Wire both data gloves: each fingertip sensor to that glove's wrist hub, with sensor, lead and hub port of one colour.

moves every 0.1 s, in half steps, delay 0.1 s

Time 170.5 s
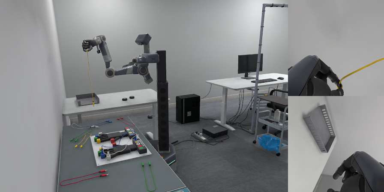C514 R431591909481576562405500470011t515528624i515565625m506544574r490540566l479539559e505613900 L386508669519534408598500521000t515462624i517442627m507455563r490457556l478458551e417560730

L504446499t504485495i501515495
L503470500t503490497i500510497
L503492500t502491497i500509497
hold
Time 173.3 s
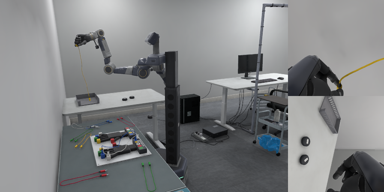C514 R494591873503577564400500504011t515528624i515565625m506544574r490540566l479539559e561613839 L370498662487534407599500486000t515463624i516441626m507456564r490458557l478458552e421550708

hold
hold
hold
hold
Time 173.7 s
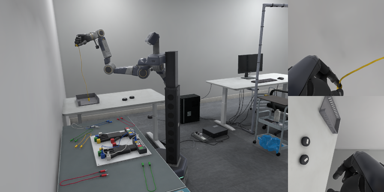C514 R495591872503576565400500504011t515528624i515565625m506544574r490540566l479539559e561613839 L371498661487534407599500486000t515463624i516441626m507456564r490458557l478458552e421550708

hold
hold
hold
hold
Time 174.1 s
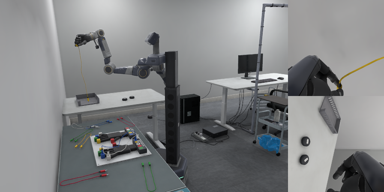C514 R495591872503576564400500504011t515528624i515565625m506544574r490540566l479539559e561613839 L370498662487534407599500486000t515463624i516441626m507456564r490458557l478458552e421550708

L485514489500496500500
L466530483500492500500
L446546476500490500500
L434556471500488500500
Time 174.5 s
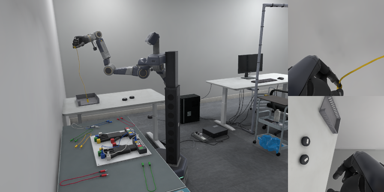C514 R495591872503576564400500504011t515528624i515565625m506544574r490540566l479539559e561613839 L367501660490534407599500489000t515463624i516441626m507456564r490458557l478458552e420552707

L427564466500484500500
L427566466500480500500t500490497i502510497
L431572468499480501500
L436578471500478503500t500489497i502512496
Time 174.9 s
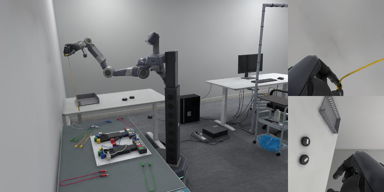C514 R495591872503576564400500504011t515528624i515565625m506544574r490540566l479539559e561613839 L349517652504534406600499504000t514463624i516441626m507456564r490458557l478458552e420556702

L446588476501476501500t501487496i502514495m500500499r500499499l501500499
L460592482500476500500t501486495i502515495
L478590487499478501500t502487496i502513496m500499499
L496584490500478503500t501491497i501509497
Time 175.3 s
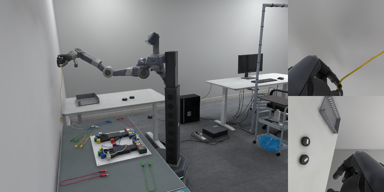C514 R495591872503576564400500504011t515528624i515565625m506544574r490540566l479539559e561613839 L339537648521534408597499523000t513463624i516442626m507455563r490457556l478458551e419556699

L509578489501478501500
L516572485500480500500t502491497i502510497m500500501l500500501
L524566479500480500500i502509497r500500501
L531566472501478499500
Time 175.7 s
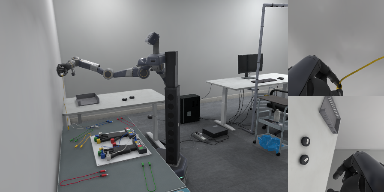C514 R495591872503576564400500504011t515528624i515565625m506544574r490540566l479539559e561613839 L341554645536534413592500538000t514463624i516441626m507455563r490457556l478458551e419560698

L537566467500476500500
L545568463500474500500
L553570455500472500500
L559572449501470501500
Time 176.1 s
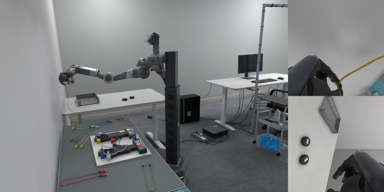C514 R495591872503576564400500504011t515528624i515565625m506544574r490540566l479539559e561613839 L350569638552534422583500555000t514463624i516441626m507455564r490457557l478458552e420568694

L561570445501468501500
L560566447504470502500
L556556452511474509500
L552546459517478519500
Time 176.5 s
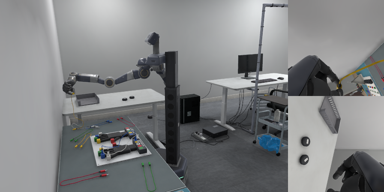C514 R495591872503576564400500504011t515528624i515565625m506544574r490540566l479539559e561613839 L363585626567537436569500573000t514463624i516441626m507455564r490457557l478458552e422576688

L546536464520480525500
L540532467521482527500e512526487
L537528469520486528500e512530492
L536526471518486529500
